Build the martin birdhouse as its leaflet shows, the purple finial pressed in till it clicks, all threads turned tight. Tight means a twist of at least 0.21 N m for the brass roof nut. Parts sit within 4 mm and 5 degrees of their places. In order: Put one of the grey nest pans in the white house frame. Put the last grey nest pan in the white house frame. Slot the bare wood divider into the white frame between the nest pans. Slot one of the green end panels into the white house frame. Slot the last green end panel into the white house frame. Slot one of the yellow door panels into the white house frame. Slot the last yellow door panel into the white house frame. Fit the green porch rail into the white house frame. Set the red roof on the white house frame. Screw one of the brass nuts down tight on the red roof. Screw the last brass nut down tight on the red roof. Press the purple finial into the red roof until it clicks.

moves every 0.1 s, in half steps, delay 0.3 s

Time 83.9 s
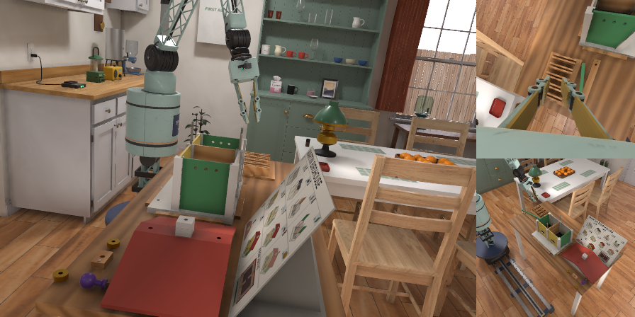C516 R516569649527592471404525487032e454387713

R488522519
R487524520499500504500
R484524520499500504500
R485522519496500504500
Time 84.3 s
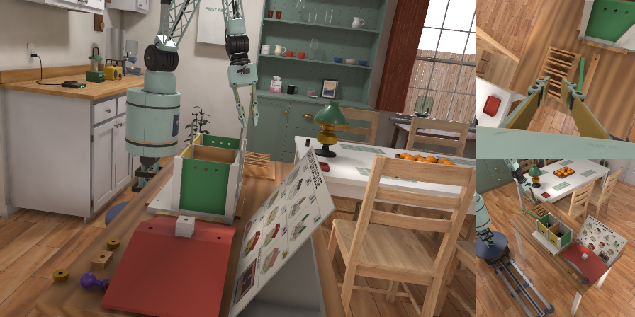C516 R514573654525592469403522486032e457389714

R477528525496500507500
R450548541492502514500
R427564552489502520500
R421568544488502522500
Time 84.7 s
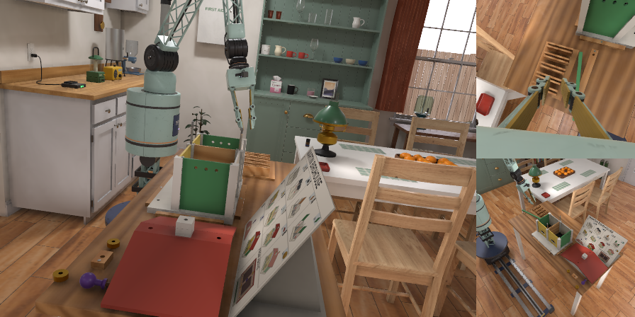C516 R511578658523592468403519486032e461390714

R432558526489500520500
R454542511493500516500
R475524507
R489512500
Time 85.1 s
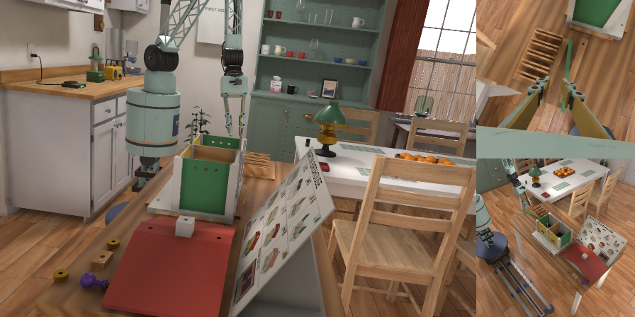C516 R499589667513591461401508486032e471396713

hold
hold
R500500500499500501500
hold
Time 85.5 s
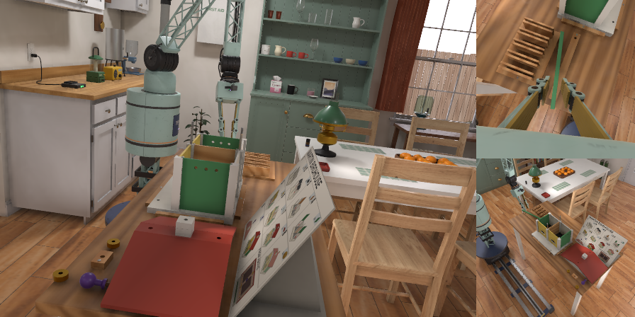C516 R493595668507591459401501485032e477401711

hold
R501516493
R502534486
R504552479
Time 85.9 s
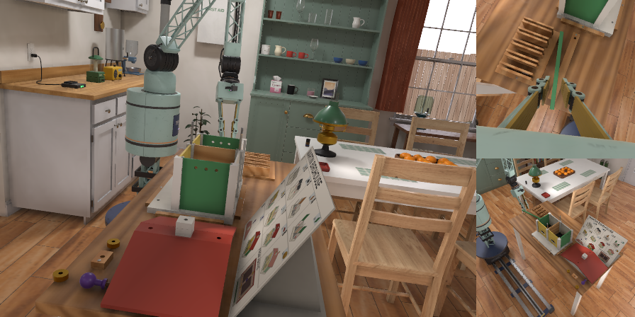C516 R493595668507591458401500485032e477401711

R502554477
R504546479500500500500
R502536483
hold
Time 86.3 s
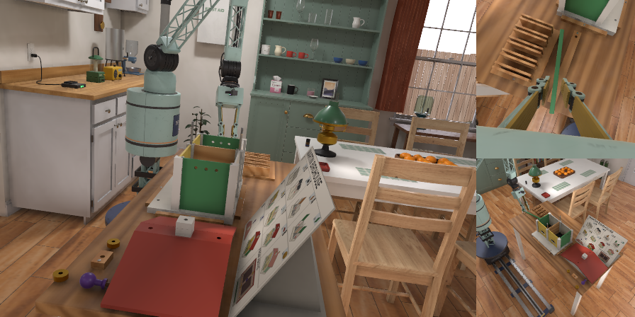C516 R493601666506591458401500485032e481407706

R500506497
hold
R500500500500500500468
hold
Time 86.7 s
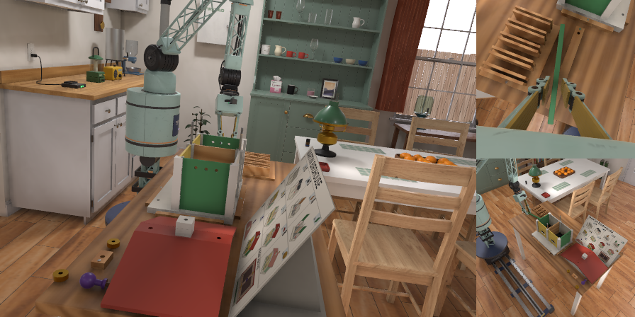C516 R493609662506591458401500485032e485414700

hold
hold
hold
hold
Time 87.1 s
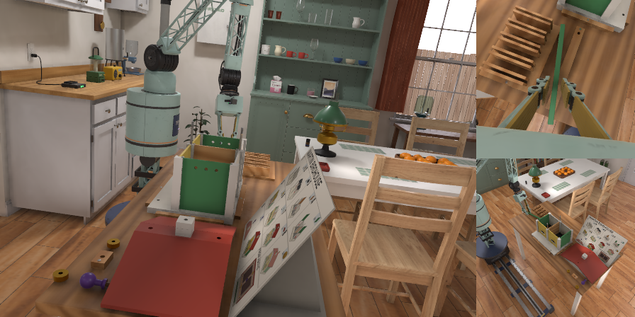C516 R493609662506591458401500485028e485414700

hold
hold
R500482500
R494464497
R470450491500502500500
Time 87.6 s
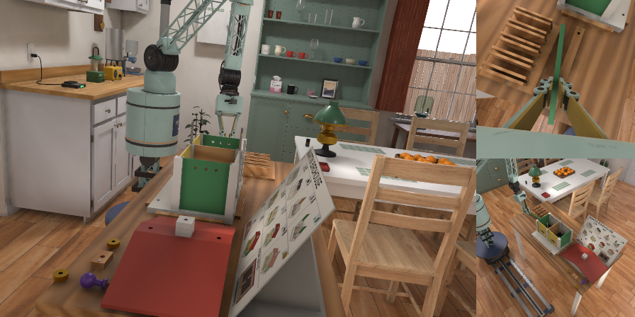C516 R493609662506591458401500485013e485414700

R443452482
R417466474500504500500
R403484469500504500500
R398498460499506501500
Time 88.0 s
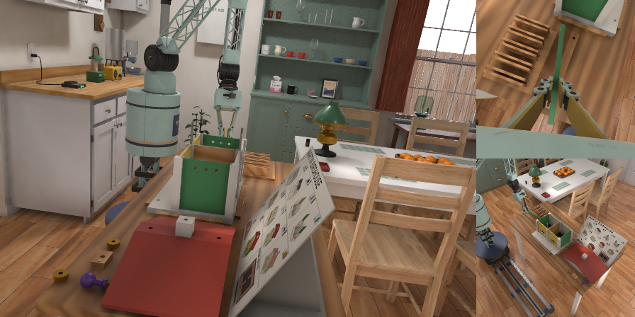C516 R490601661506591458401500486013e480408702

R402498450499506501500
R413498435500508503500
R422498422499508504500
R436496410499508504500
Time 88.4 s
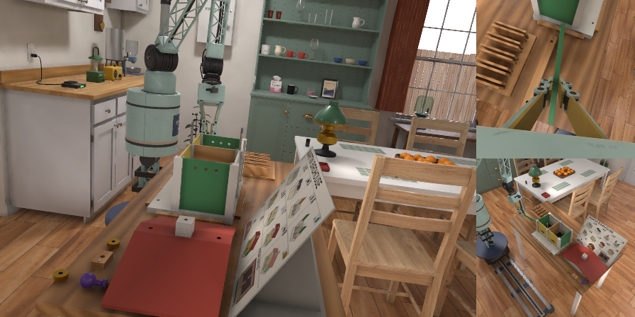C516 R470598654506591458401501488013e464403694

R447494404497508503500
R454494400499508501500
R456496398497508500500
R456494398497508500500
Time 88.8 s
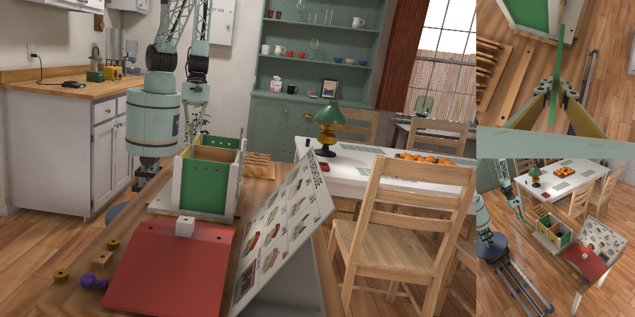C516 R454597638503591459400500493013e448403683

R457494400496508502500
R458494398496508502500
R463496397496508502500
R475496395497508500500
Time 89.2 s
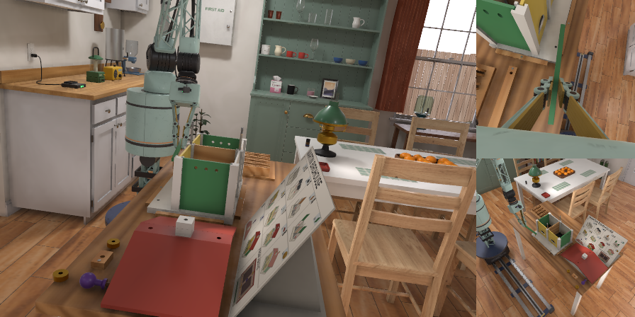C516 R445596617501591459400501498013e435404676

R488496396497508500500
R503496409
R515496426496504502500
R521492437
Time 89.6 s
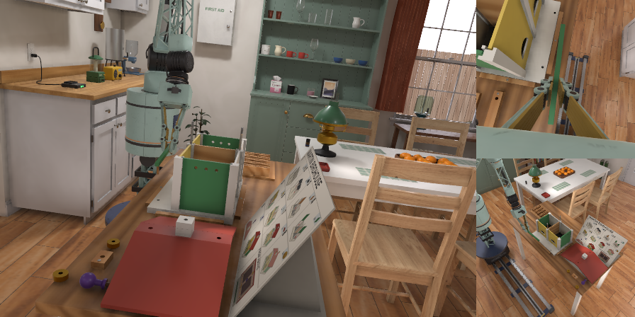C516 R438596596499591460400500504013e427407669

R523494440496502502500
R525496441497502500500
R529494442
R529494442499502499500
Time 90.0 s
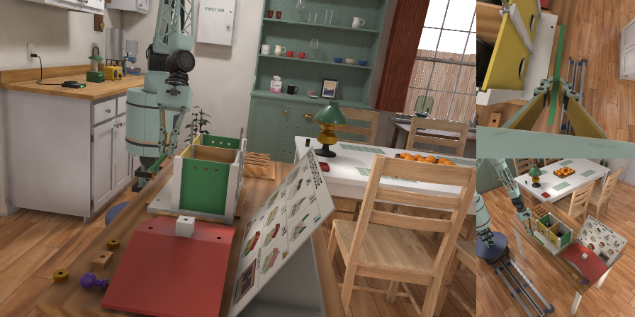C516 R439595581497591459400500506013e427411664

R529502442
R531518444497502500500
R523526458497502500500
R515526478
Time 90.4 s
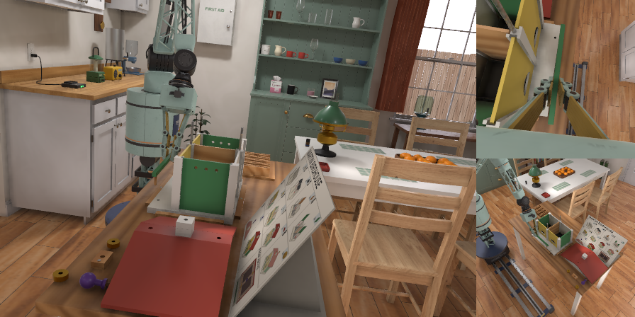C516 R445595570496591459400500508013e429415661

R507516490
hold
hold
hold
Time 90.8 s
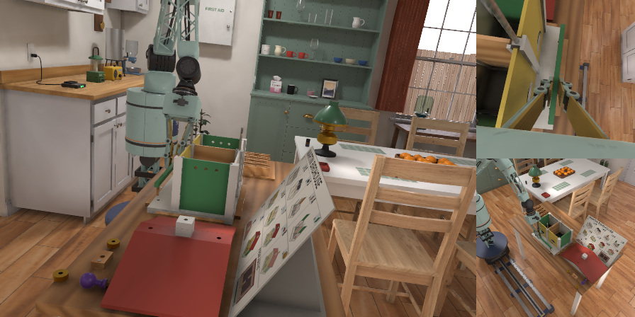C516 R448601563496591459400499509013e433422656

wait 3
R500510500
R501520501
R501524499
R501518499
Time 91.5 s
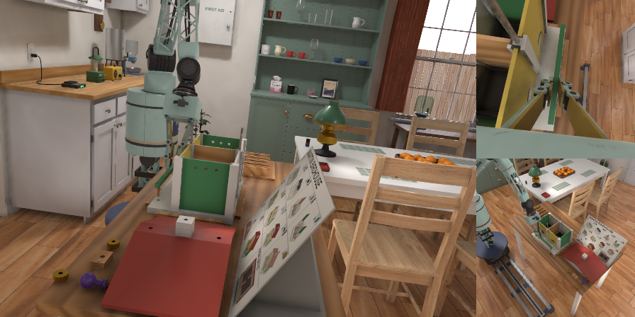C516 R449601563496591458400500509013e433423655

hold
R500502500
hold
hold
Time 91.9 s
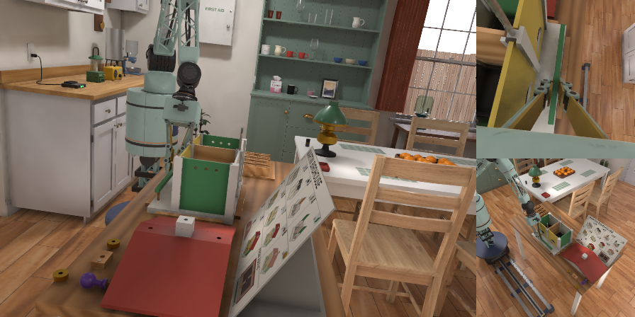C516 R449605563496591458400500509013e434426653

R500510500
R499516501
R500514500
hold
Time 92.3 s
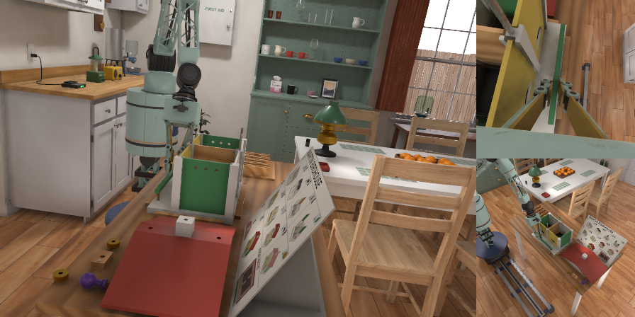C516 R449606563496591458400500509013e434426653

hold
hold
hold
hold
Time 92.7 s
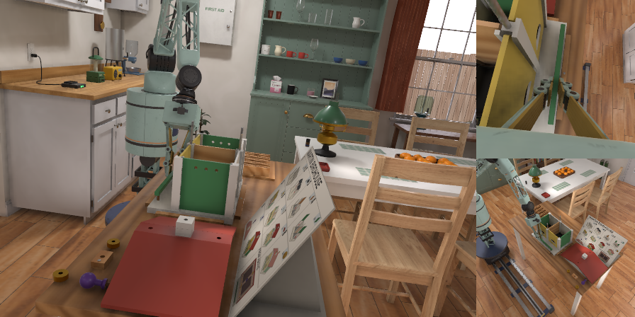C516 R449608563496591458400500509013e434427652

R499504501
hold
hold
R499504501500500500515
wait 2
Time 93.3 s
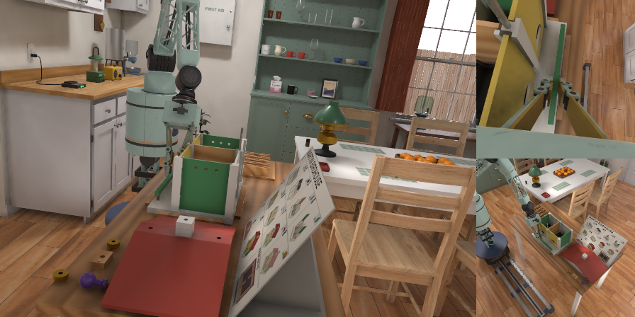C516 R449608563496591458400500509012e434427652

hold
hold
hold
hold
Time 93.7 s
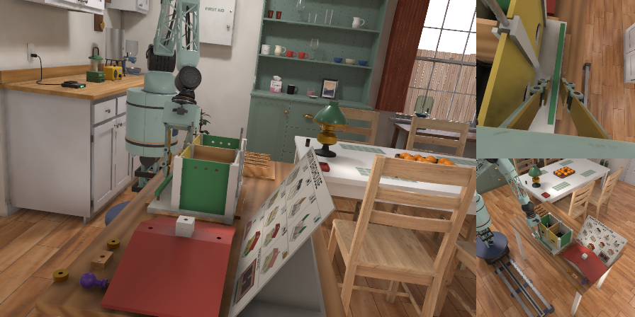C516 R449608563496591458400500509028e434428652

hold
hold
hold
hold
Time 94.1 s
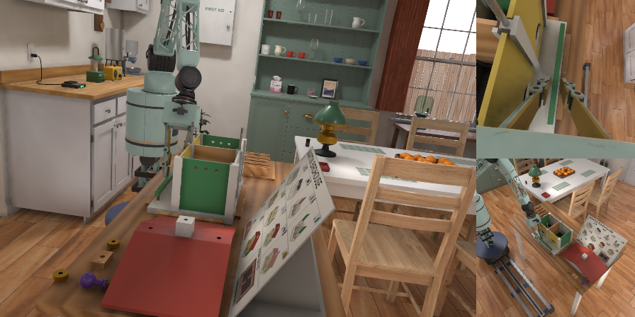C516 R449608563496591458400500509028e434428652

R500498500
hold
hold
hold
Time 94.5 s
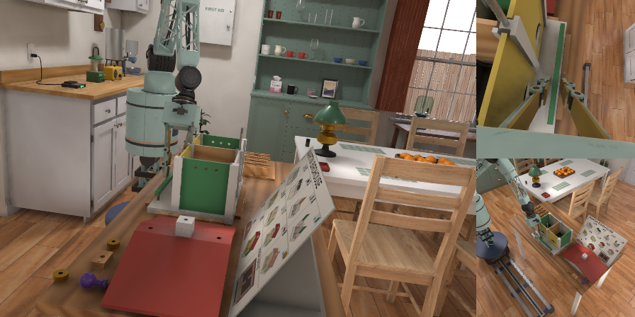C516 R449608563496591458400500509028e434428652

hold
hold
hold
hold
hold
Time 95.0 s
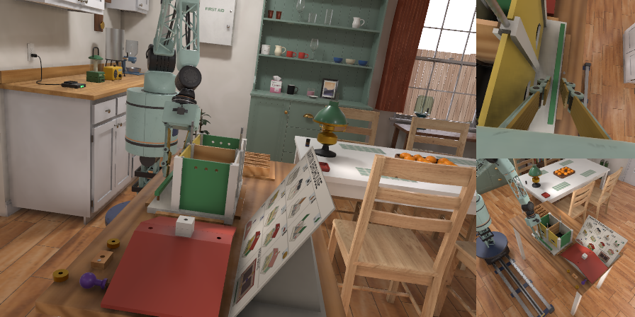C516 R449608563496591458400500509028e434428652

R501484501
R502462504
R500434506
R500418506
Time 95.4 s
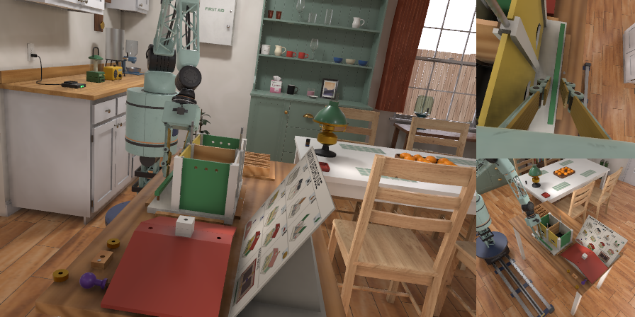C516 R449608563496591458400500509028e434428652

R500408506
R500404503
R500402500
R500398500
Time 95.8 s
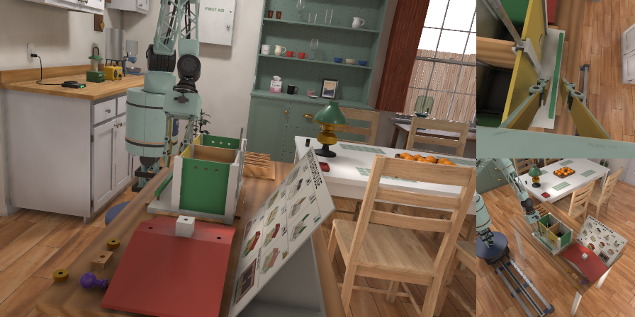C516 R449596564496590458400500509028e432419658

R501394501
R500392500
R504394498
R510396495500500500528
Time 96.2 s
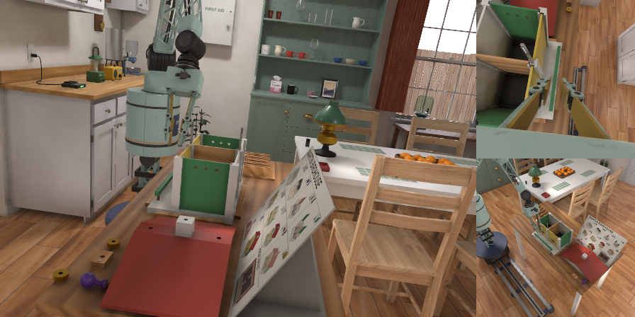C516 R449575564496590458400500509028e428407670

R534410488
R562430478
R587464469
R596496464
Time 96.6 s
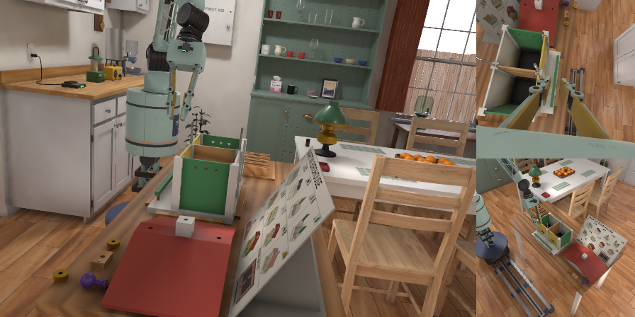C516 R450553564497591458400500509028e425396681

R595524466
R588544467
R571554474
R556556478
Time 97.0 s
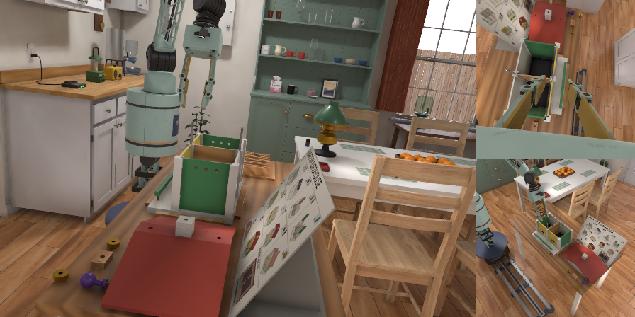C516 R465544559496591459400500509056e432398682

R538548486
R527538489
R514524497
R504510498499500499500
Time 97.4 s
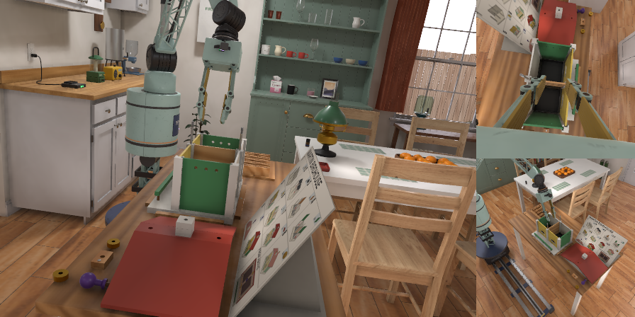C516 R480553553495591459400499510056e442408674

hold
hold
hold
hold
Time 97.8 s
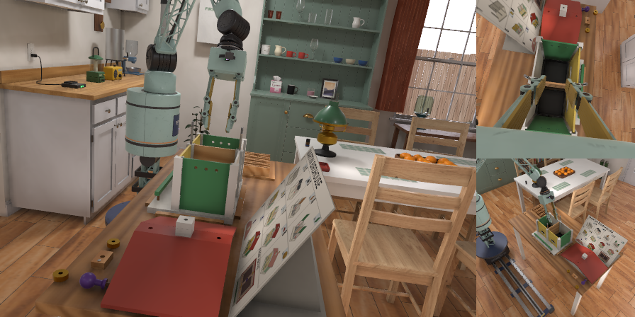C516 R484558552496591458400500509056e445411672

hold
B500495500
B500486500
B500475500
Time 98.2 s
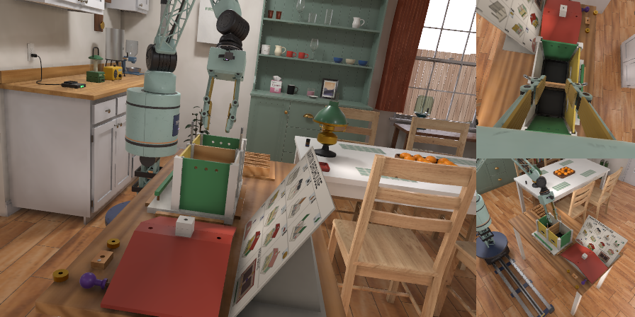C516 R484559552496591458400500509056e445411672

R500502497 B500466500
B499458500
B499450500
B500444500
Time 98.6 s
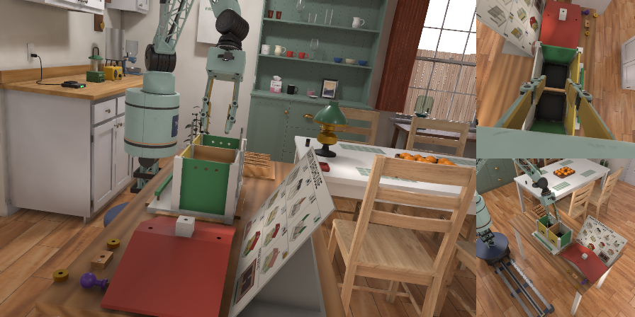C516 R484558545496590457400500509056e445411667

B500439500
B499435500
B499433500
B499432500
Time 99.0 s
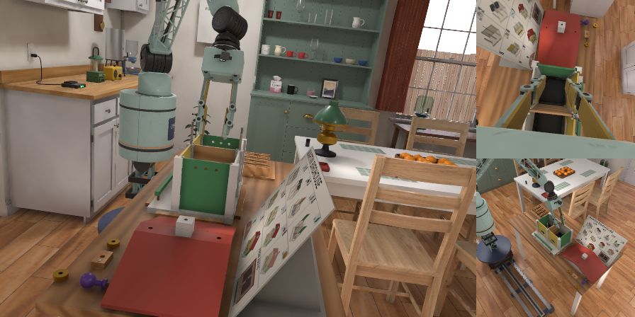C516 R482559524496590458400500509056e443411647

B499432500
B499433501
B499436500
B499440500
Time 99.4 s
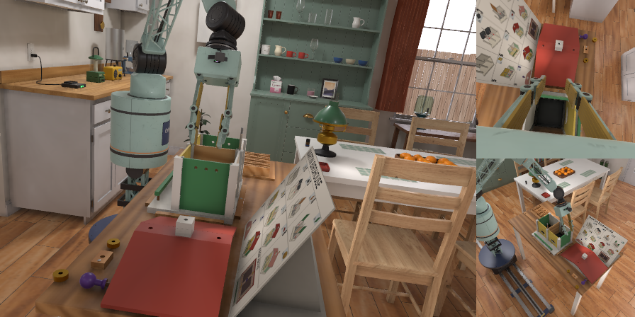C516 R479558496496591458400500509056e441411620

B499446500
B499452500
B500460500
B500468500
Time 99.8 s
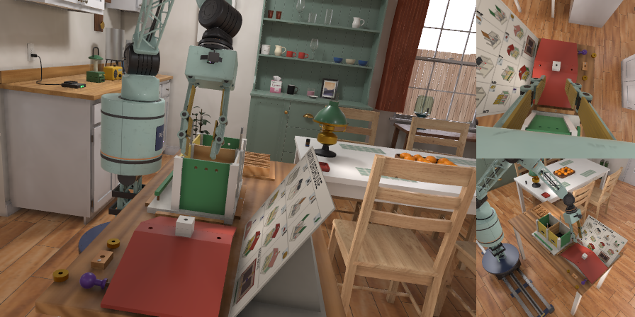C516 R477558470496591458400500509056e438411593

B500478500
B500487500
hold
hold
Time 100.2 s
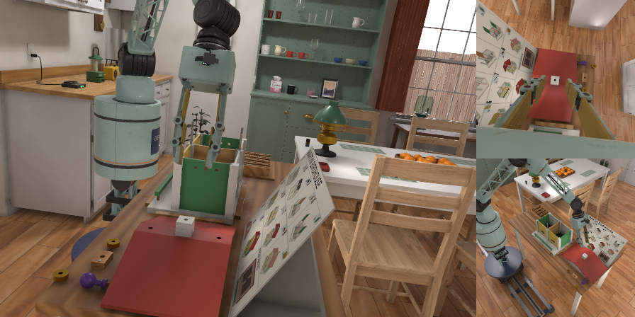C516 R476559454496591458400500509056e437411576

hold
hold
hold
hold
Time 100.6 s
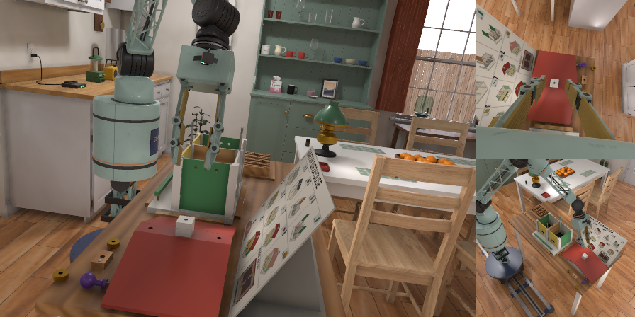C516 R476558453496591458400500509056e436411572

R500514500
R500534500
R500558500
R499574501
R499580501
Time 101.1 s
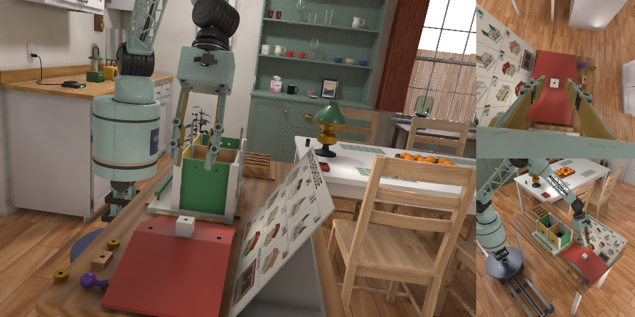C516 R476560453496591458400500509056e437411572

R499580501
R499564501
R500544503
R500520503
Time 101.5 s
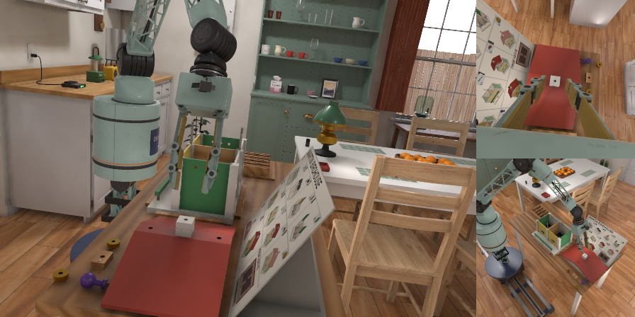C516 R475575453496591458400500509056e439418567

R500506500
hold
hold
hold
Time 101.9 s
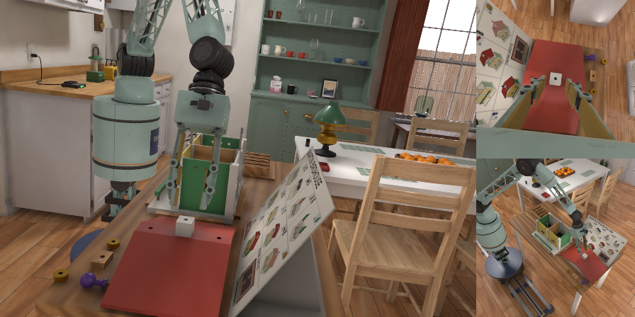C516 R475583453496591458400500509056e441423563

R500514494
R500530486
R499544480
R498544479
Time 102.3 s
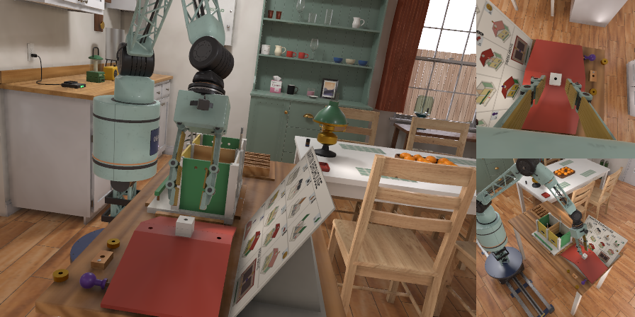C516 R475583453496591458400500509056e441423563

R498538482
R500530486
R500514494
hold
